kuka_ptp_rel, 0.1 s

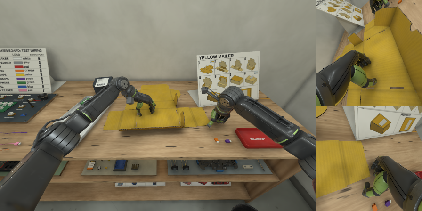R joints 63 46 -58 93 53 -92 80, 542 -267 5, -14 28 -95, 74 -60 -29, 30, tips 16 16 107, 16 78 107, 6 44 74, -10 40 66, -21 39 59. L joints 70 18 -56 58 81 -71 -38, 616 68 18, 1 0 -100, -39 92 0, 52, tips 15 -14 125, 21 -80 126, 4 -80 126, -12 -81 122, -27 -83 109. Torso joints 301. Base. Head 0 39. Camera 104 -1 482, 78 0 -63, 0 -100 0

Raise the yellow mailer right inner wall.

R: PTP_REL {A1 0.01, A2 -0.14, A3 -0.02, A4 0.09, A5 -0.06, A6 -0.12, A7 0.18}
R: GRIP(30.4)
L: GRIP(53.5)
